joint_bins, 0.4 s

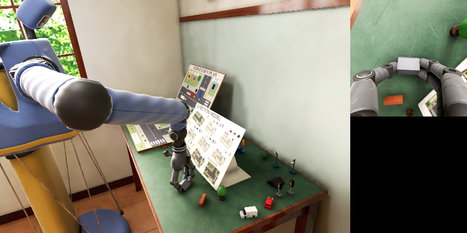R joints 97 69 -121 115 -66 -8 95, 593 -483 24, 0 0 -100, 78 62 1, 50, tips 0 -37 176, 15 35 178, -15 35 178. Torso joints 765. Base. Camera 384 -1256 702, 23 89 -39, 95 -29 -10

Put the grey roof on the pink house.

130 129 129 129 125 129 129 59 128 129 128 128 128 128 128 128 128 128 128 128 128
